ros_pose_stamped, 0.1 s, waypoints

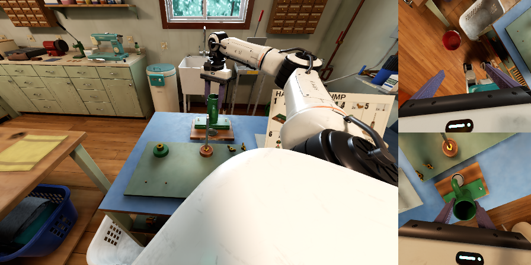R 421 -619 150, 0 0 -100, 100 -3 0, 57. L 338 158 288, 0 0 -100, 0 -100 0, 128. Base. Head -55 40. Camera 119 -70 494, 44 -62 -65, -82 -58 0
right_pose: {position: {x: 0.4211, y: -0.6194, z: 0.1498}, orientation: {x: -0.717, y: -0.697, z: -0.001, w: 0.000}}
right_gripper: {position: 0.0568}
left_pose: {position: {x: 0.3377, y: 0.1582, z: 0.2885}, orientation: {x: 1.000, y: 0.001, z: 0.000, w: 0.001}}
left_gripper: {position: 0.1280}
base: {forward: 0.0000, left: 0.0000, turn_left: 0.000}
head: {pan: -0.957, tilt: 0.701}

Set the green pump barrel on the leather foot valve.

right_pose: {position: {x: 0.4203, y: -0.6179, z: 0.1503}, orientation: {x: -0.717, y: -0.697, z: 0.000, w: -0.002}}
right_gripper: {position: 0.0742}
left_pose: {position: {x: 0.3376, y: 0.1586, z: 0.2871}, orientation: {x: 1.000, y: 0.001, z: 0.000, w: 0.001}}
base: {forward: -0.0002, left: 0.0001, turn_left: 0.000}
head: {pan: -0.948, tilt: 0.701}
